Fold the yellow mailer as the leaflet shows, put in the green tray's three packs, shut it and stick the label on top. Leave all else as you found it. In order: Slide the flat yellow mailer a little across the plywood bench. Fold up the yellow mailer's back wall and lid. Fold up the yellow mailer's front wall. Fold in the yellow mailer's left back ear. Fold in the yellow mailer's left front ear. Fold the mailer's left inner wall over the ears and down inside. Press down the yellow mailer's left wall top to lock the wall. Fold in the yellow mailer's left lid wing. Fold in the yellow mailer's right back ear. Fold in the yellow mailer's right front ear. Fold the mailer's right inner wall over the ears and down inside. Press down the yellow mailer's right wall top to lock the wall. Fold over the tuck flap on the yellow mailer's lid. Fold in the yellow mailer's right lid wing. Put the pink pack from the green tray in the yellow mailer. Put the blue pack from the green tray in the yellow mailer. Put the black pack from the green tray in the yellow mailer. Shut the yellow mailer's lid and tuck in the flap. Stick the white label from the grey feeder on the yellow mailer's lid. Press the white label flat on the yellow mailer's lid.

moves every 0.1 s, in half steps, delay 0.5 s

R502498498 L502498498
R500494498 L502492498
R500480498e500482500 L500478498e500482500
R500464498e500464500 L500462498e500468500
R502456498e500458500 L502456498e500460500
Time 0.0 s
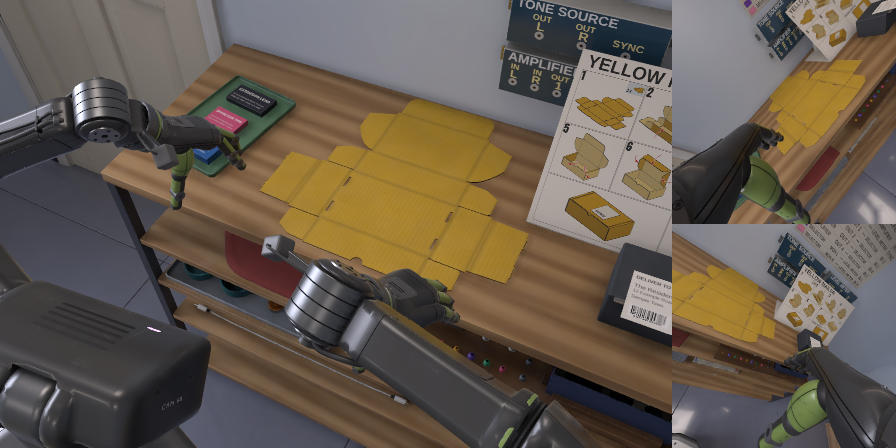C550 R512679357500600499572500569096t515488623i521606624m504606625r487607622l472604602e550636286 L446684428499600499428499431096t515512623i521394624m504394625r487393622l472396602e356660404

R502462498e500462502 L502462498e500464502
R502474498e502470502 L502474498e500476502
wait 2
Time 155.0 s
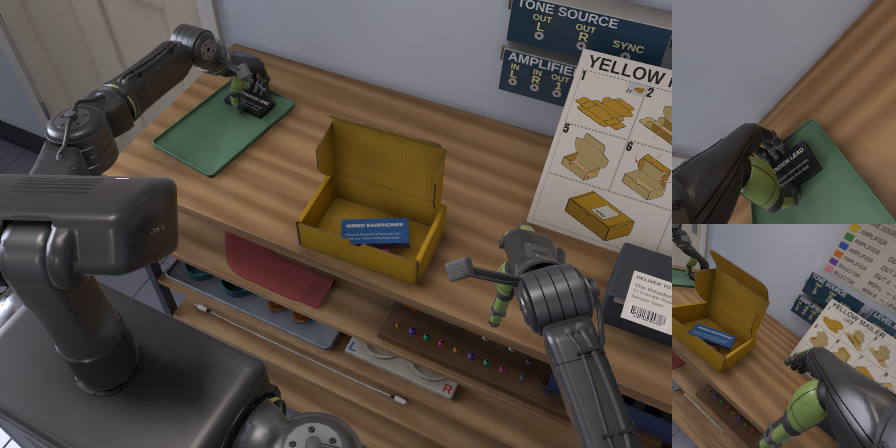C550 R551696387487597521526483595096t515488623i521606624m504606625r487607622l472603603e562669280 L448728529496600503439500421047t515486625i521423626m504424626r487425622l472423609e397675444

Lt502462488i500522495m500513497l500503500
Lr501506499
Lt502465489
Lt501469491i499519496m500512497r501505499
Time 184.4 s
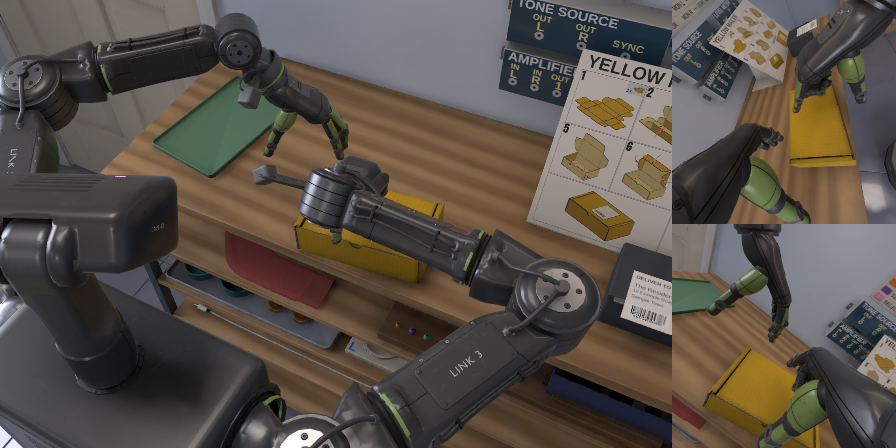C550 R499701428498598519537483591071t515488623i515605624m506543576r490540570l479539561e556664355 L480697455486599494401486495096t515513623i521394624m504394625r487393622l472396602e390649441

B472455502
B473456502
B477463502
B484474502
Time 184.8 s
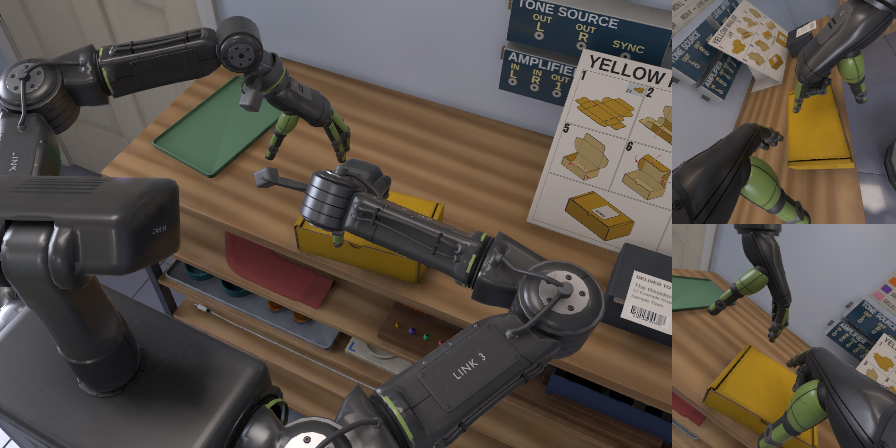C550 R501701424499598519536483592071t515488623i515605624m506543575r490540567l479539560e560664347 L483697451487599493401486494096t515513623i521394624m504394625r487393622l472396602e394649433

B493487501
hold
hold
hold
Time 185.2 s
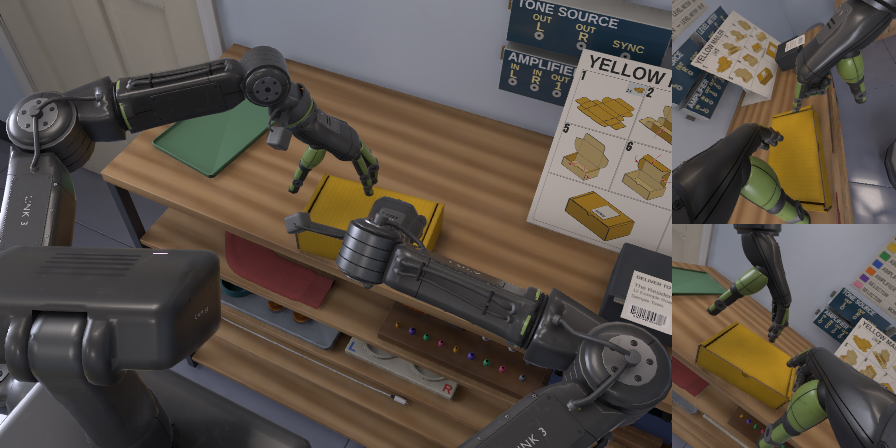C550 R512700404498598520536482592071t515488623i515605624m506543575r490540567l479539560e569664332 L493696431486599494401486494096t515513623i521394624m504394625r487393622l472396602e402649417

hold
hold
hold
hold
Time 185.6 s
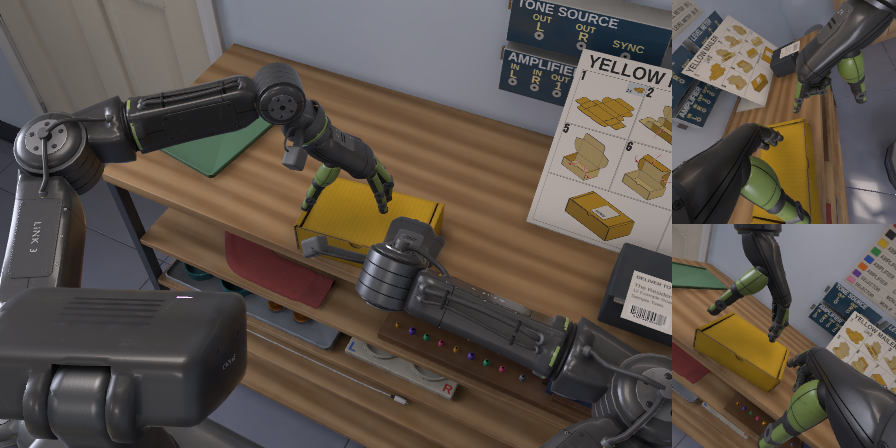C550 R515701398498598519536483592071t515488623i515605624m506543575r490540567l479539560e573664326 L497697425486599494401486493096t515513623i521394624m504394625r487393622l472396602e406649410

hold
hold
hold
hold
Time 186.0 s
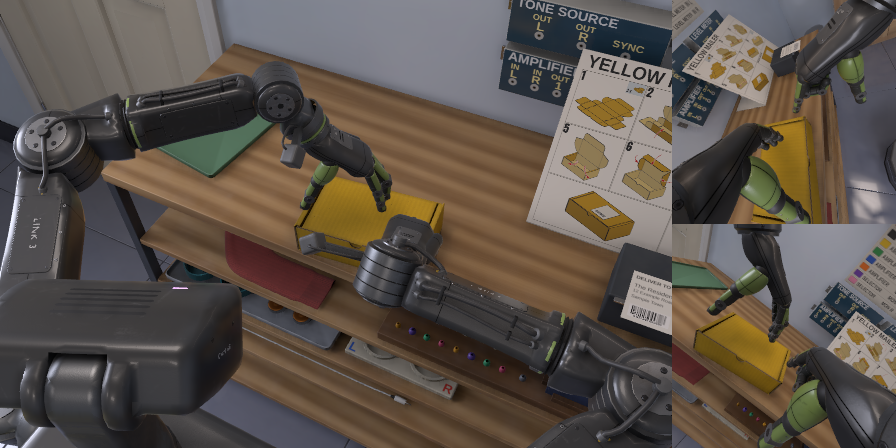C550 R515701398498598519536483592071t515488623i515605624m506543575r490540567l479539560e573664326 L497697425486599494401486493096t515513623i521394624m504394625r487393622l472396602e406649410

hold
R507498495t500501500i500499500 L498498500
R541496481504502497500t500511501i500489501 L491498507
R577494466509504493500t500512501i500488501 L486498514
R592494458511504493500t500514501i500485501 L484498514500498500500
R595494456509504493500t500513500i500486500e542510399 L484498514
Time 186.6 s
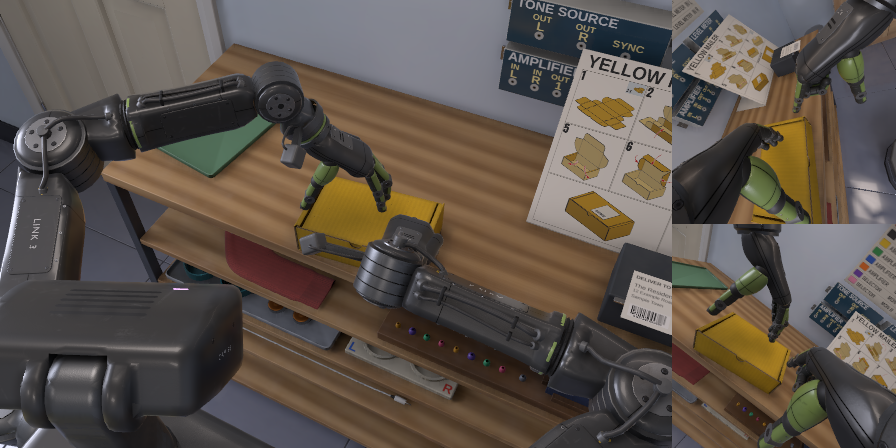C550 R515701398498598519536483592071t515488623i515605624m506543575r490540567l479539560e573664326 L497697425486599494401486493096t515513623i521394624m504394625r487393622l472396602e406649410

R594494458509504493500t500513500i500487500e535502392 L483498518
R594494460509504493500t500512500i500488500 L481498520
R594494458509504493500t500512500i500488500 L482498518500498500500
R594494458511504491500t500510500i500490500 L482498518
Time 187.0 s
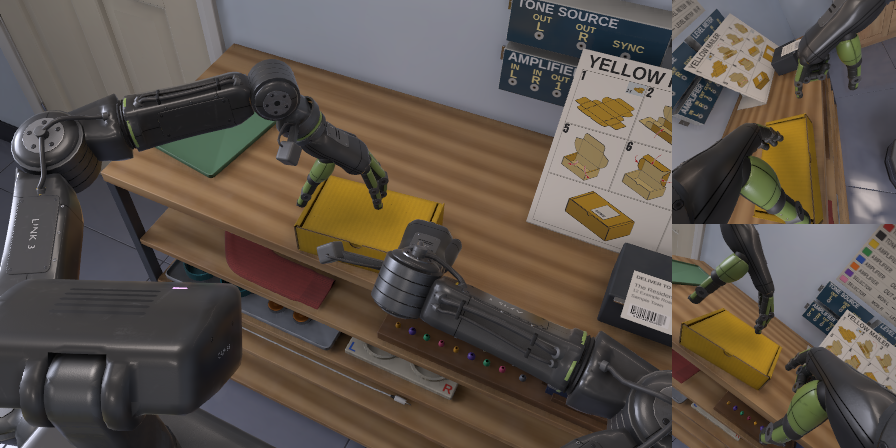C550 R524700395501597522537479591057t515497624i515595625m506543575r490540567l479539560e578665317 L495697428487599494401486493096t515513623i521394624m504394625r487393622l472396602e405650410

R592494460511504491500t500509500i500495500 L482500518
R592496460509504493500t500501500i500496500r500500499 L482500518502498500500
R594494460509504493500t501513497i502484496m500500498r500500497l500501498 L482500518
R594494458511504493500t500504499i500495499m500500499r500500499l500501500 L482498518
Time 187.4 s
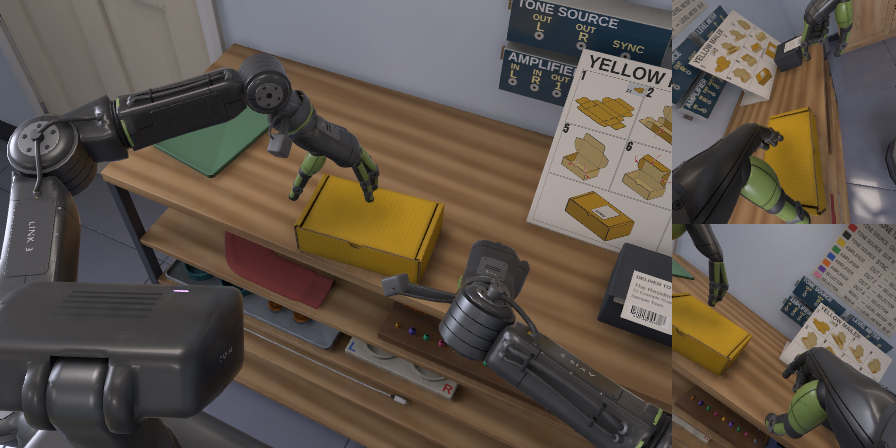C550 R546699386507595529538470588034t515512624i515579625m506543575r490540567l479539560e585667293 L491697431487599493401486493096t515513623i521394624m504394625r487393622l472396602e403651410

R592494458511506493500t501517496i502486496m500500498r500500498l501501498 L482498518e494498499
R592494460509506491500t499495501i498508502m500501501r500500501l501500501 L482500518500498500500e492498499
R592494460509504491500 L482500518e492502499
R586496463509504493500 L482500518e494504499
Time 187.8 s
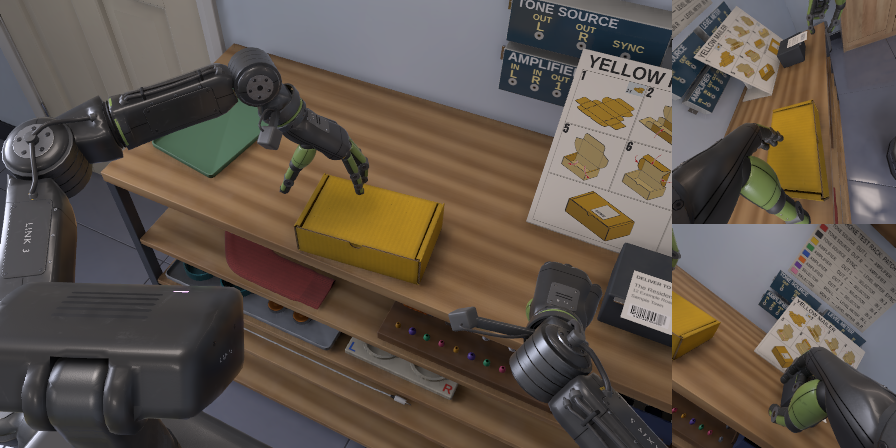C550 R567698377513592536538462584019t515523625i515571625m506543575r490540566l479539560e585670270 L488697436487599494401486491096t515513623i521394624m504394625r487393622l472396602e401652410

R552496477506502497500t500496501r500500501 L487498510
R515496492
Ri500501500
R496496499
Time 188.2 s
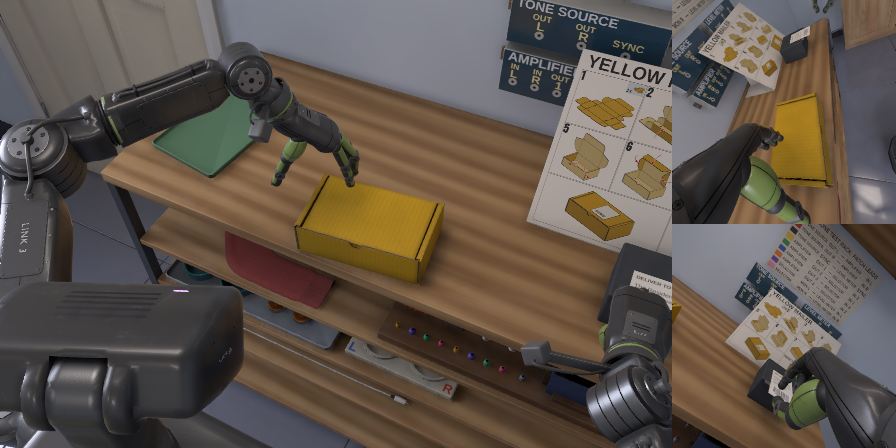C550 R591697367521588543539452579007t515531623i516562624m506543573r490540565l479539559e579670249 L484697440487599494401486490096t515513623i521394624m504394625r487393622l472396602e399653410

hold
hold
R496496499 L498498500
R494496501 L498498502
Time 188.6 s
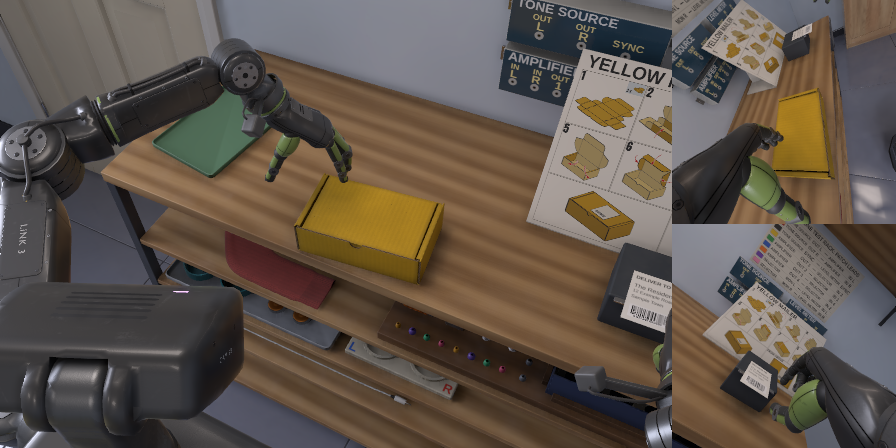C550 R601697363523586546538449577017t515524624i515568625m506544574r490540566l479539560e578670246 L482698442486599494402486490096t515513623i521394624m504394625r487393622l472396602e398653410

hold
R498496500
hold
hold
hold
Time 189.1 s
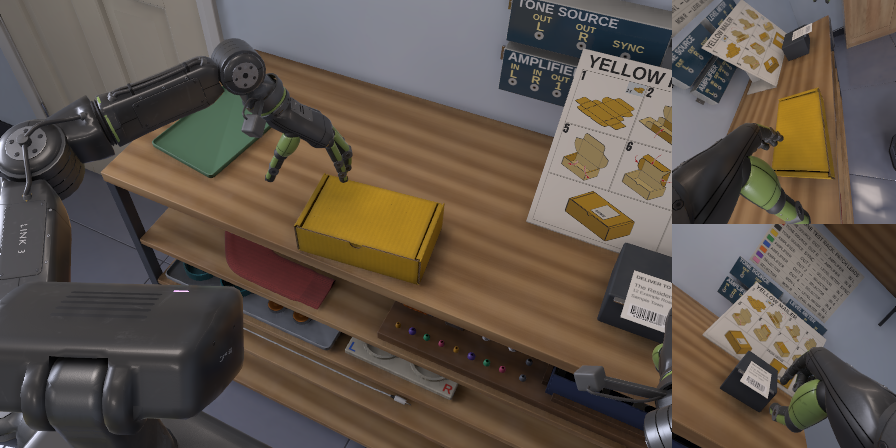C550 R600697363523586546539449577017t515524624i515569625m506544574r490540566l479539560e578670246 L482698442486599494402486490096t515513623i521394624m504394625r487393622l472396602e399653410

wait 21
R494508499511502493500
R492520501522502487500
R490524503526500487500
R487524504526500487500
R490524503524500487500
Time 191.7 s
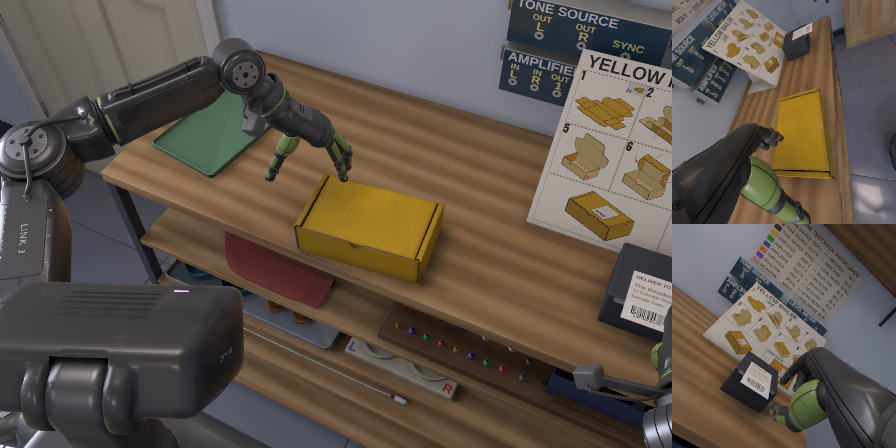C550 R600697364523586546539449577017t515524624i515569625m506544574r490540566l479539560e578670246 L482698443486599494401486490096t515513623i521394624m504394625r487393622l472396602e399653410

R489524505526500487500
R487526504528500486500
R489526507530498484500
R490524511532498484500
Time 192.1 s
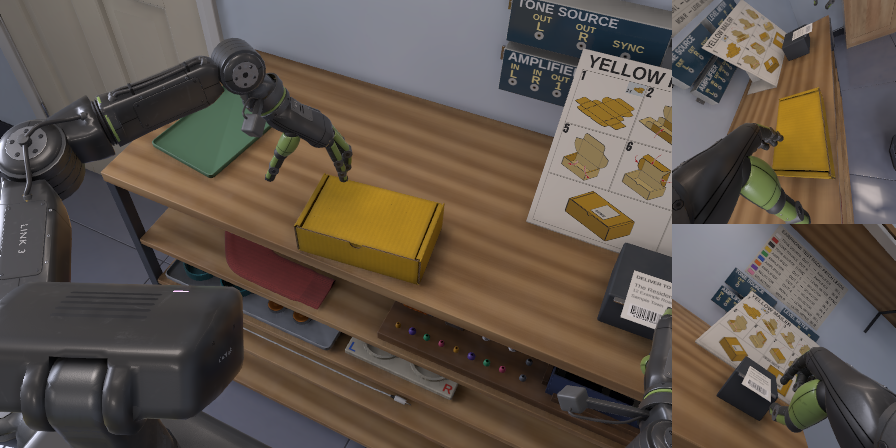C550 R599701364530576558534435567017t515524624i515569625m506544574r490540566l479539560e577670244 L482698443486599494401486490096t515513623i521394624m504394625r487393622l472396602e399653410

R500522530521498491500
R516520550509500495500
R523510554502500498500e518508559
R519502543
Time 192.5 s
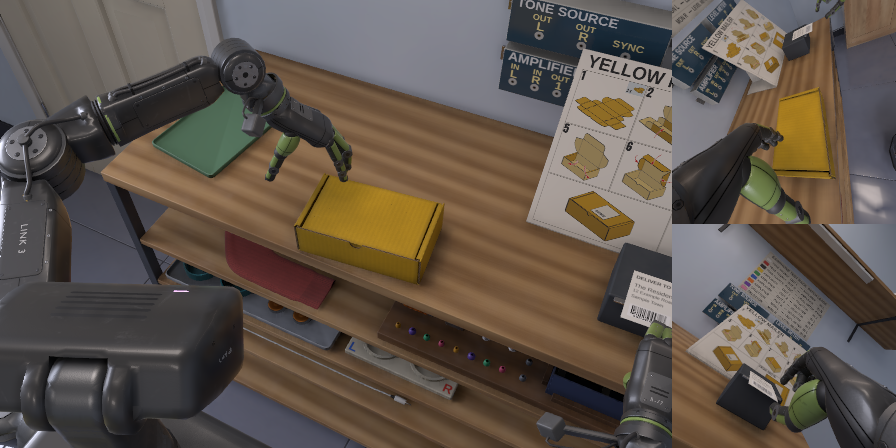C550 R597707366537559571527419553017t515524624i515569625m506544574r490540566l479539560e578671246 L482698443486599494401486490096t515513623i521394624m504394625r487393622l472396602e399653410

R509494523
hold
R498496498
Rt500504500i500497500
